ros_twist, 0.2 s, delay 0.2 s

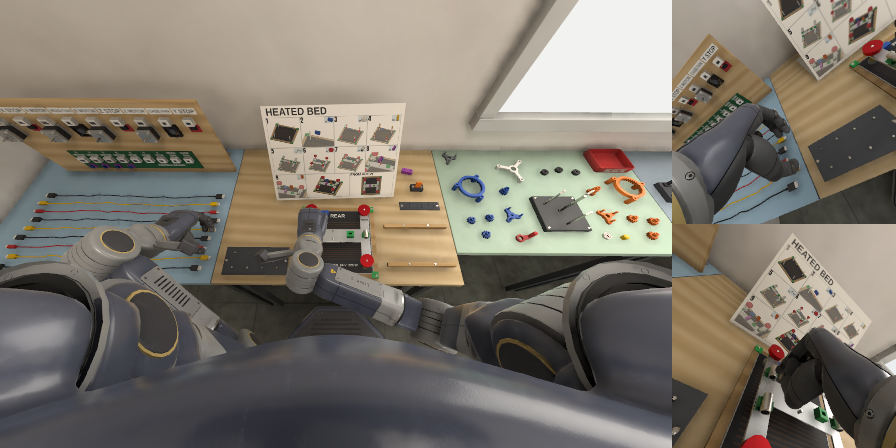R 399 79 84, 36 -1 -93, 93 0 36, 0, tips 21 44 80, 18 46 124, 6 43 75, -10 40 66, -23 39 59. L 326 342 150, 0 0 -100, -100 1 0, 44, tips 15 -17 124, 24 -76 126, 6 -76 125, -10 -40 66, -22 -39 60. Base. Head 0 63. Camera 98 2 684, 45 0 -89, 0 -100 0

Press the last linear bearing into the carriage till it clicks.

right_twist: {linear: {x: -0.066, y: 0.000, z: -0.042}, angular: {x: 0.00, y: 0.00, z: 0.00}}
right_gripper: {position: 0.000}
right_thumb: {thumb_x: 0.000, thumb_y: 0.000, thumb_z: 0.000}
right_index: {index_x: 0.002, index_y: -0.005, index_z: 0.002}
right_middle: {middle_x: 0.000, middle_y: 0.000, middle_z: 0.000}
right_ring: {ring_x: 0.000, ring_y: 0.000, ring_z: 0.000}
right_little: {little_x: 0.000, little_y: 0.000, little_z: 0.000}
left_twist: {linear: {x: -0.002, y: 0.000, z: 0.001}, angular: {x: 0.00, y: 0.00, z: 0.00}}
left_gripper: {position: 0.043}
left_thumb: {thumb_x: 0.000, thumb_y: 0.000, thumb_z: 0.000}
left_index: {index_x: 0.000, index_y: 0.000, index_z: 0.000}
left_middle: {middle_x: 0.000, middle_y: 0.000, middle_z: 0.000}
left_ring: {ring_x: 0.000, ring_y: 0.000, ring_z: 0.000}
left_little: {little_x: 0.000, little_y: 0.000, little_z: 0.000}
cmd_vel: {linear: {x: 0.000, y: 0.000}, angular: {z: 0.00}}
head: {pan: 0.00, tilt: 0.00}
